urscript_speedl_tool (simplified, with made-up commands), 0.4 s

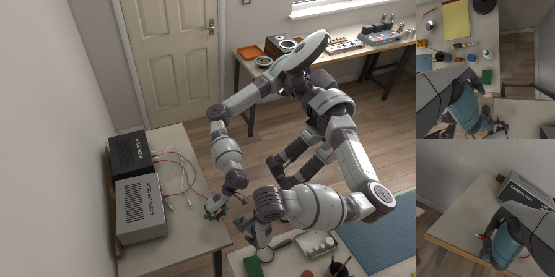R -6 1247 710, 3 100 -3, -96 2 -28, 0, tips 25 45 132, 27 69 135, 9 54 85. L 87 946 481, -52 71 47, -57 -70 43, 16, tips 24 -33 133, 25 -84 135, 8 -54 93. Base. Camera 1277, -3 70 71, 100 4 0

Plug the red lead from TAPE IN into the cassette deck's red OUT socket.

right: speedl(in_tool([-0.044, 0.018, -0.094, 0.22, 0.21, 0.60]), a=5)
right: rq_move(255)
right: set_thumb([0.000, 0.000, 0.000])
right: set_index([0.000, 0.000, 0.000])
right: set_middle([0.000, 0.000, -0.010])
left: speedl(in_tool([0.000, 0.000, 0.000, 0.00, 0.00, 0.00]), a=5)
left: rq_move(221)
left: set_thumb([0.000, 0.000, 0.000])
left: set_index([0.000, 0.000, 0.000])
left: set_middle([0.000, 0.000, 0.000])
set_base([0.000, 0.000, 0.000])
